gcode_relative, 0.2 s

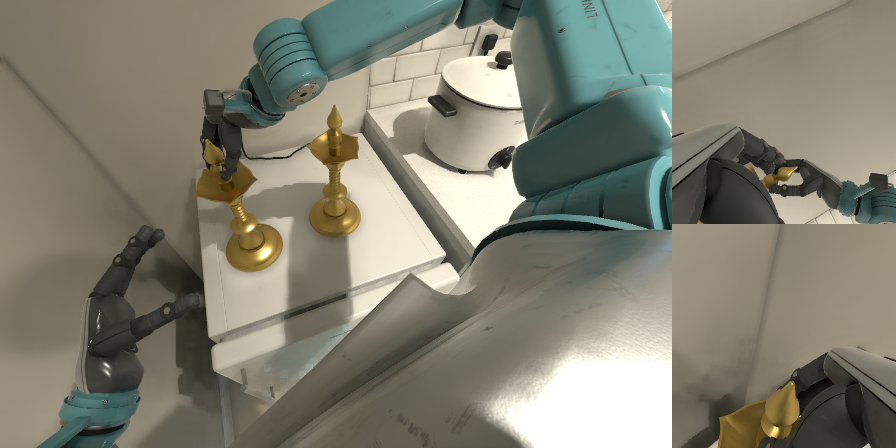R 493 -145 251, 3 43 -90, 100 -6 0, 19, tips 15 29 124, 24 64 126, 6 64 125. L 347 -6 278, 0 -94 35, -100 0 0, 96, tips 15 12 123, 21 -106 124, 4 -106 125. Base. Head -43 53. Camera 104 -50 562, 44 -40 -80, -68 -74 0

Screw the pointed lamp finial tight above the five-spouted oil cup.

T1 G91 G1 X-1.1 Y0.4 Z0.1 A0.0 B0.0 C-10.3 S4.4
T1 M100 (thumb) 0.4 1.9 -0.8
T1 M100 (index) -0.3 -1.9 -1.0
T1 M100 (middle) 0.1 -1.9 -0.3
